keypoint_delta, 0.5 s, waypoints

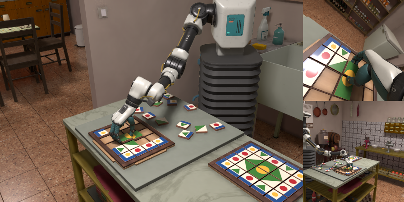R -138 701 1081, 0 100 0, -83 0 -56, 47, tips 15 15 124, 24 76 125, 6 77 125, -10 43 56, -22 42 51. Base. Camera 751, -1 45 90, 100 3 0

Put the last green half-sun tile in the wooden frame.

R501500500511500509485499491t501494500i500510500m500509500r500497503l501497503 B500500500
